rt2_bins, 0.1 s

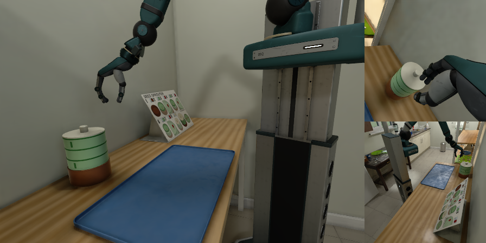R 490 -368 281, 5 -5 -100, 74 -67 7, 31, tips 15 24 124, 24 70 125, 7 70 125. Base. Camera 718 252 327, -64 -74 -22, -75 66 -5

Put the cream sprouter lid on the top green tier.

1 128 128 128 128 128 128 171 128 128 128 128 128 128 128 128 128 128 128 128
